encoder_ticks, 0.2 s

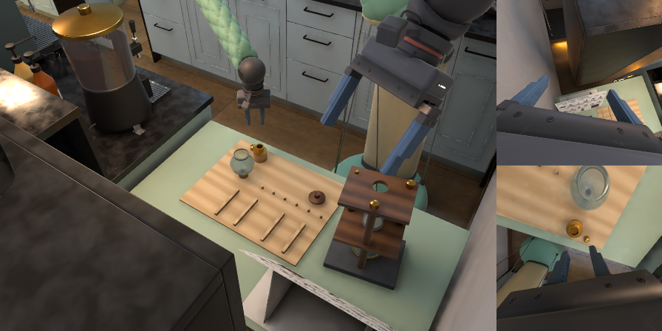R joints 87 56 -120 117 -109 62 -147, 618 -287 177, 0 0 -100, 56 -83 0, 38. L joints 123 -12 134 50 71 62 123, 1131 295 774, 56 -19 -81, -40 -91 -6, 110. Torso joints 901. Camera 1534 449 1164, -53 -46 -72, -60 80 -7
3034,2682,687,3383,811,2758,376,38,3452,1913,3570,2620,2853,2758,3451,110,901

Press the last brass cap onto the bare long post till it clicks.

3001,2694,674,3362,781,2726,345,38,3451,1913,3570,2619,2853,2758,3452,110,901
